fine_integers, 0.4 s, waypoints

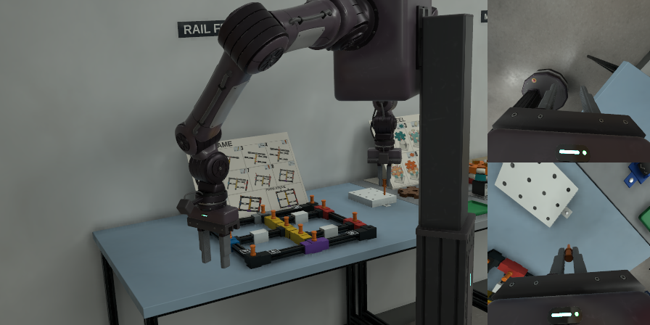R 172 -510 106, 0 0 -100, -99 -17 0, 15. L 300 394 152, 0 0 -100, 98 -17 0, 44. Base. Camera -315 1323 602, 48 -85 -21, -87 -48 -6
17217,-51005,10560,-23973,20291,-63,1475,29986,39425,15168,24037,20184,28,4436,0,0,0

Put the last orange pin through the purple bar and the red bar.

15883,-36201,10582,-23960,20270,-18,0,29986,39414,15174,24035,20182,39,4436,8,-2,-1
